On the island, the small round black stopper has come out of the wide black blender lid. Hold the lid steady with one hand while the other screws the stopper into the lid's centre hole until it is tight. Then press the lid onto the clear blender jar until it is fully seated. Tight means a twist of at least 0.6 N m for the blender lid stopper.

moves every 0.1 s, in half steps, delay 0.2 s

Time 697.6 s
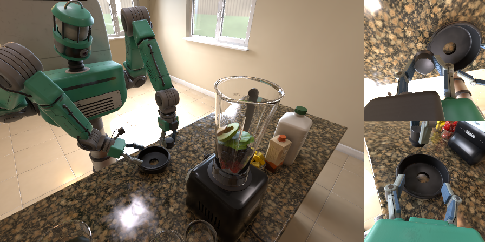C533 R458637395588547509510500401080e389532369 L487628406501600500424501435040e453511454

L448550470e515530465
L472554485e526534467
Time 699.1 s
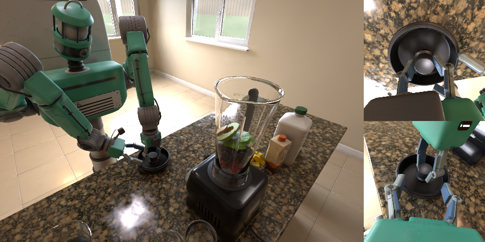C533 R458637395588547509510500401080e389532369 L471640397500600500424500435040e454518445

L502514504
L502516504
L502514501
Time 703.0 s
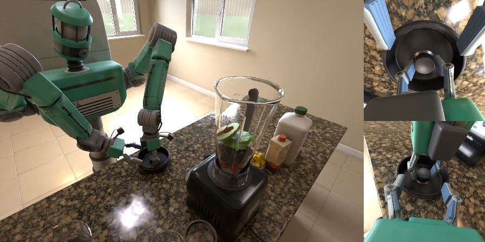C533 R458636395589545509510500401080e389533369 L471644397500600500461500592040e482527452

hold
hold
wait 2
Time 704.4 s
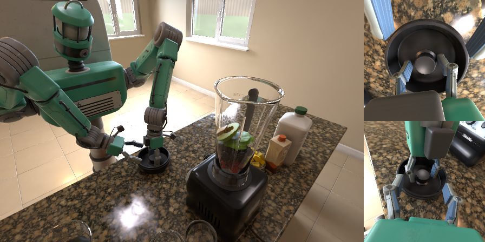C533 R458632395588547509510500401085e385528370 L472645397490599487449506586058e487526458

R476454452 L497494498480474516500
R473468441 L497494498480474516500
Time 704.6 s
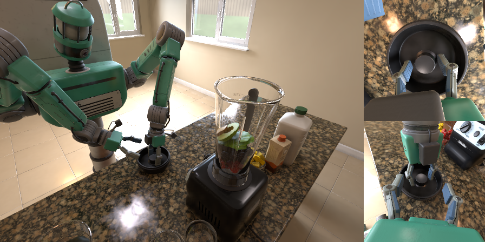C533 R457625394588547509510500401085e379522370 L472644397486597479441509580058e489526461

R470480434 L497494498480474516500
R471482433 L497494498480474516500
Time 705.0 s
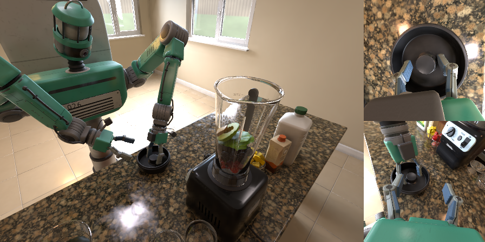C533 R452618382588547509510500401085e366518362 L472643396480591462426511566057e493526466

R477488450 L499496502479474518500
R484490462 L497500501480474516500
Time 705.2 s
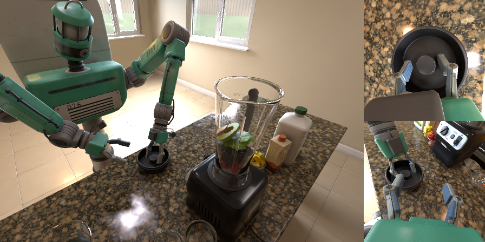C533 R449616375588547509511500401085e359518356 L471643396479586454419511558058e494526468

R489492476 L497500501480474516500
R494496491 L497500501480474516500
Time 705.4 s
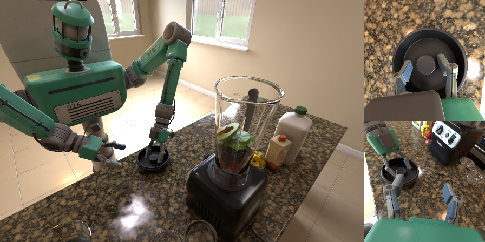C533 R447615370588547509511500401085e353519352 L472643396478581446414510550058e497527470

L499500502482476514500
L499500502485482512500
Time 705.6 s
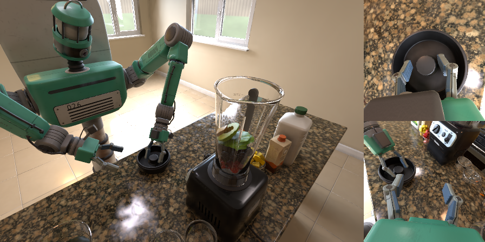C533 R446615367588547509511500401085e350520350 L471643396479576439409508541058e498529471

L499498502490488508500
hold
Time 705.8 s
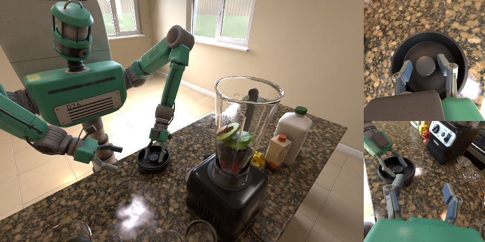C533 R445615367588547509510500401085e350520350 L471643396481571432405505532057e500531471

hold
L497498501500500500460
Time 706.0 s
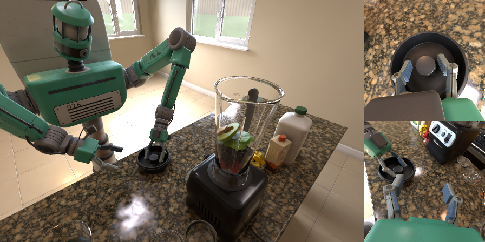C533 R446615367588547509510500401085e350520350 L472643396482568429404503527058e502533472

L500498500500500500460
L500498500500500500460
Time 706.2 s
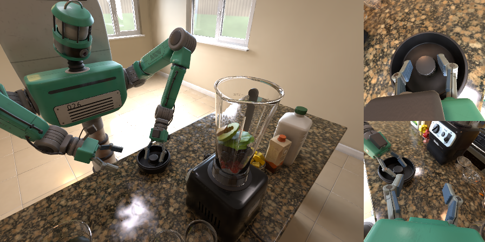C533 R446615367588547509510500401085e350520350 L472643396482567428404502526057e502533472

L497498501500500500460
L497498501498500499490
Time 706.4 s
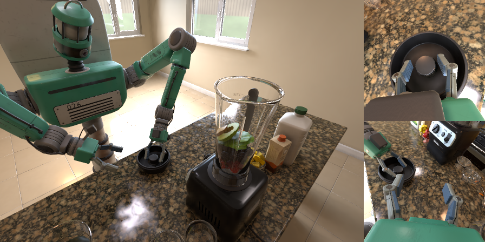C533 R445615367588547509510500401085e350520350 L472643396482567428404502526050e502533472

L497498501498500499490
L497498501500500500490
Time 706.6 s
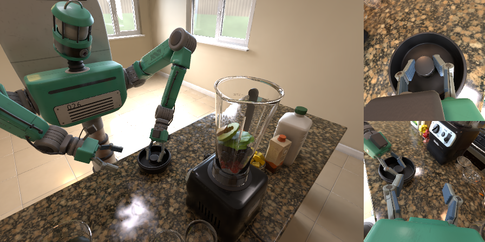C533 R446615367588547509510500401085e350520350 L472643396482567428404502526040e502533472

hold
hold
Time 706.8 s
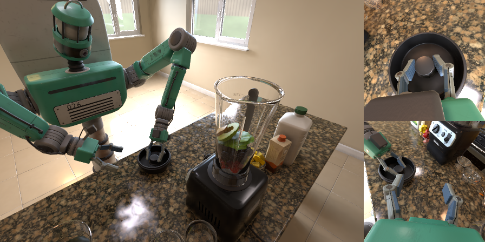C533 R446615367588547509510500401085e350520350 L472643396482567428404502526040e502533472

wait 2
R497496501 L497496501
R497488501e499496494 L497488501e501494498
R497472501e500480496 L497474501e501478498
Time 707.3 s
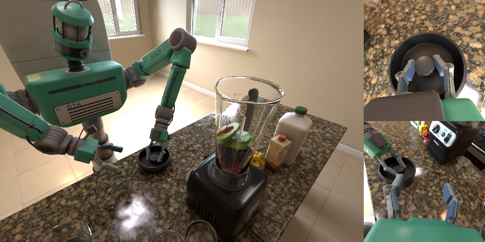C533 R446615367588547509510500401085e350520350 L472643396482567428404502526040e502533472

R497456501e500464496 L497456501e500464500
R497446501e497456498 L497444501e500452504
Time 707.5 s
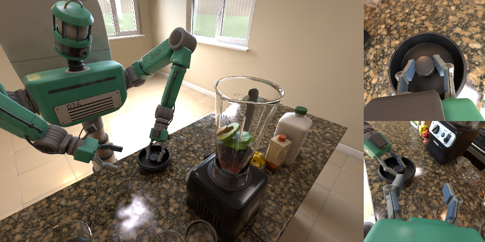C533 R446613367588547509510500401085e350519350 L472642396482567428404502526040e502533472

R497444501e496456500 L499442502e500452507
R497452501e499460497 L499448502e502458504
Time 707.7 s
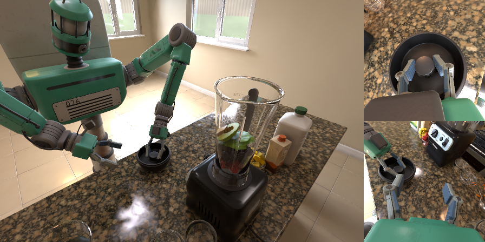C533 R446609366588547509510500401085e350515350 L472637396482567428404502526040e502529472

R498454503e500462496 L497452501e502460501
R499456502e503464495 L497456501e503462499
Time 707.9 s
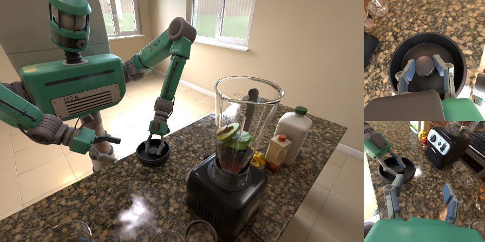C533 R445603366588547509510500401085e349510350 L472632396482567428404502526040e502523473

R497456501e503462495 L497456501e503462499
R497458501e503462495 L499456502e503462499
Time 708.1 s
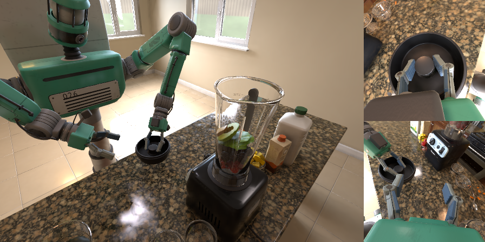C533 R446598367588547509510500401085e349506350 L472627396482567428404502526040e501518473

R496456502e502462497 L499454502e503460499
R499462502e507466493 L497460501e505466496
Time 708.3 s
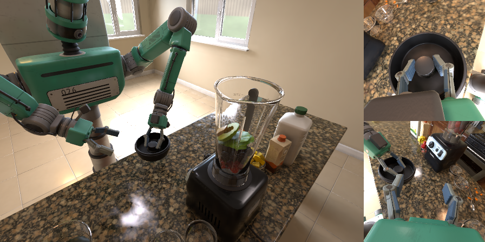C533 R446594366588547509510500401085e349501350 L472623396482567428404502526040e502514473

R499474502e511476490 L497474501e507478493
Re509492494
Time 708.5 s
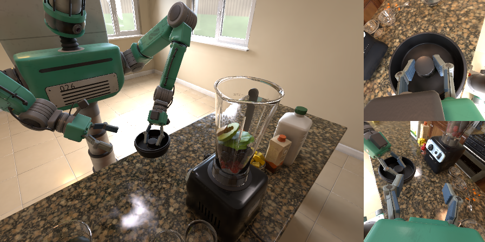C533 R445590367588547509510500401085e349497350 L472618396482567428404502526040e501510473

hold
hold
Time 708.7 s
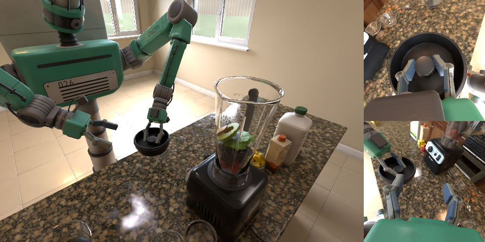C533 R446588367588547509510500401085e350493350 L472616396482567428404502526040e502506472

R496494502
L496494502
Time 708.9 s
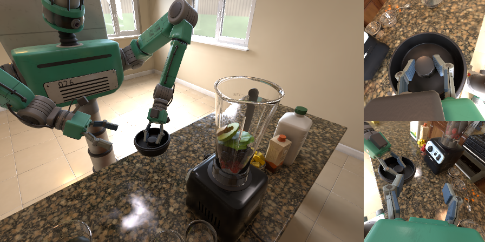C533 R446588366588547509510500401085e350493350 L472617396482567428404502526040e502507471

L497490501
L501468498
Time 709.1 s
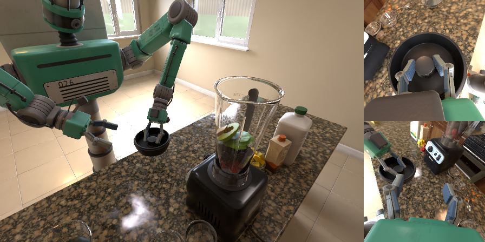C533 R446588367588547509510500401085e350493350 L472617396482567428404502526040e502507472

L505440496
L510412492500498500500
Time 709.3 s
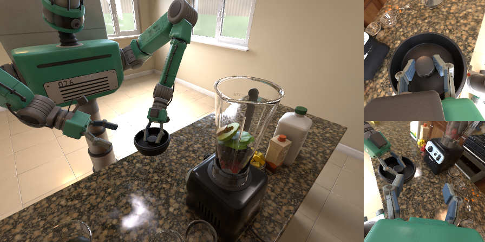C533 R446588366588547509510500401085e350493350 L472616396482567428404502526040e502506472

L515394488500494500500
L521386482500486500500
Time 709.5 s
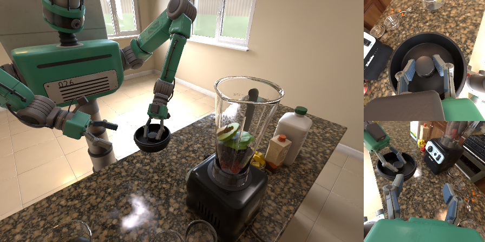C533 R446588366588547509510500401085e350493350 L473609395482567428403502526040e501503476

L522386481500480500500
L522388481500476500500
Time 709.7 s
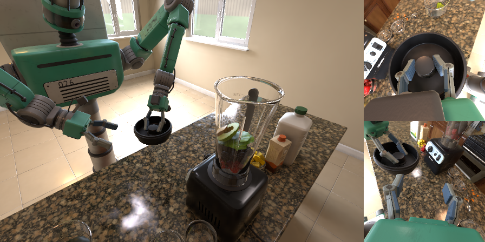C533 R446588367588547509510500401085e350493350 L475598394484567428403502523040e498496482

L522388481498476499500
L522388481498476499500
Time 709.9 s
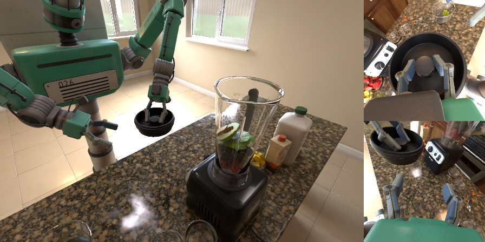C533 R446588367588547509510500401085e350493350 L478586392490567427401502515040e491489488

L522386481500476500500
L524386480500476500500
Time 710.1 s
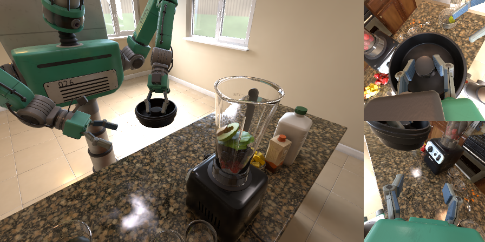C533 R446588367588547509510500401085e350493350 L480575390497567426400502507040e483482492

L524390480499476502500
L521400482499478502500
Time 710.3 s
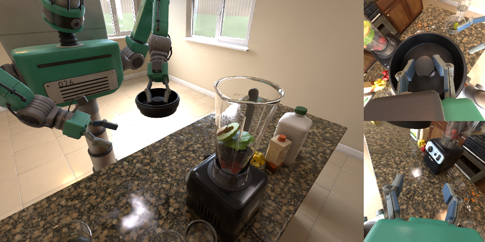C533 R446588367588547509510500401085e350493350 L483563388503567426400502498040e475477495

L517408485500480500500e465486507
L523410482498480499500e491496506
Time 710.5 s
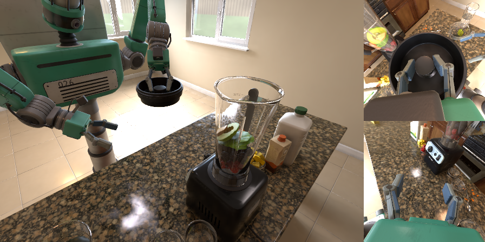C533 R446588367588547509510500401085e350493350 L485552385509567426401501489040e468474497

L535404475498478499500e501500498
L549406467500476500500e498500477
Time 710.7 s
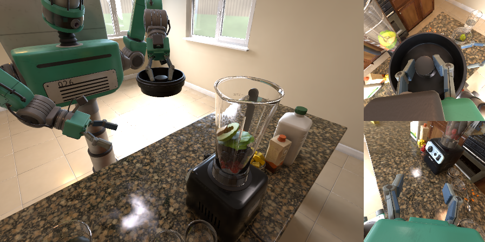C533 R445588366588547509510500401085e350493350 L487543384514567427402501482040e463472499

L558414456500476500500
L567432445497476501500
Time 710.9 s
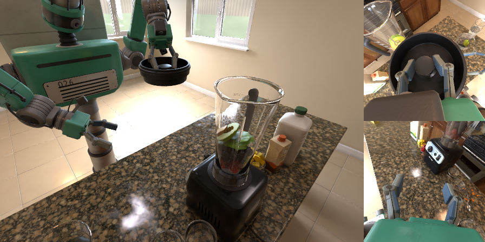C533 R445588367588547509510500401085e350493350 L492533381520567429403501474040e463472499

L576450439498476499500
L582470433498476499500
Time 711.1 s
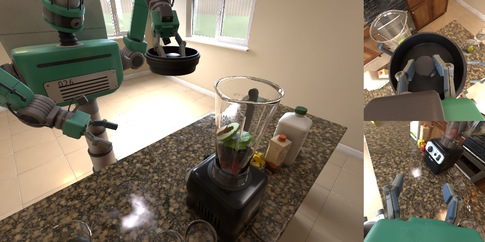C533 R446588367588547509510500401085e350493350 L498525376525568431406501466040e462472495

L585484433498476499500
L587494432498478499500
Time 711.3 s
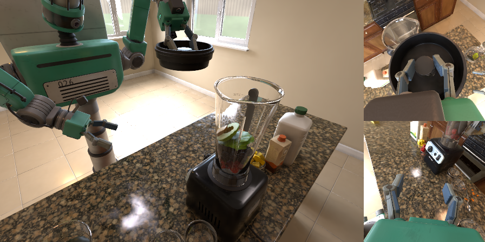C533 R445588366588547509510500401085e350493350 L507521369531568433409501458040e463473488

L587500432498484499500
L584504434498490499500
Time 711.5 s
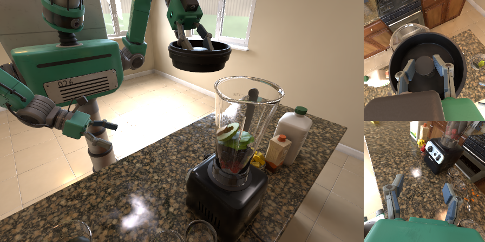C533 R446588366588547509510500401085e350493350 L516520361537568436413500450040e464476478

L579508441
L566508452
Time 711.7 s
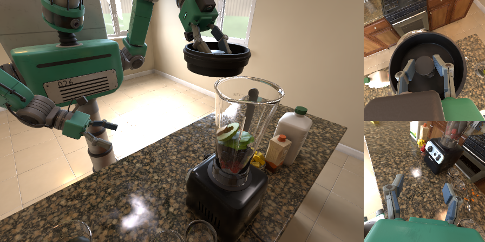C533 R445588366588547509510500401085e350493350 L525521354540568438416500446040e468481468

L548508464
L527504479
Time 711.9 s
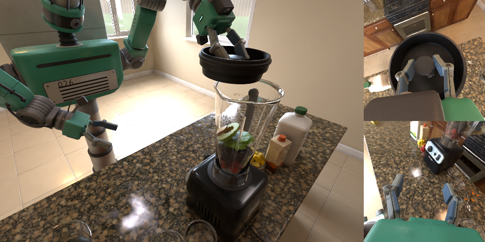C533 R445588366588547509510500401085e350493350 L534522348540568439416500445040e473488460

L511500493
L503496499
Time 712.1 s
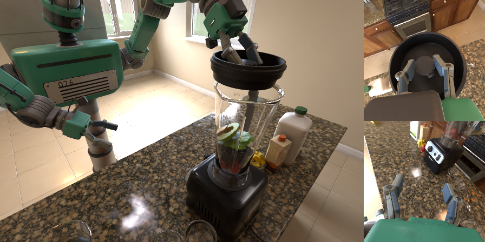C533 R446588366588547509510500401085e350493350 L538523344540568438416500445040e476494454

hold
hold
